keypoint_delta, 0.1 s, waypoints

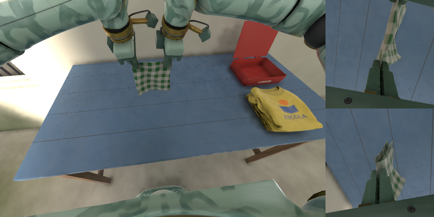R 13 253 385, -13 95 27, 11 29 -95, 3. L -98 253 374, 7 95 31, 10 30 -95, 3. Base. Head -7 54. Camera 509, 0 81 58, 100 0 0

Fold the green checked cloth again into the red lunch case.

R500500500500501496499498505 L501500499499499506500501497 B510409497 E500499
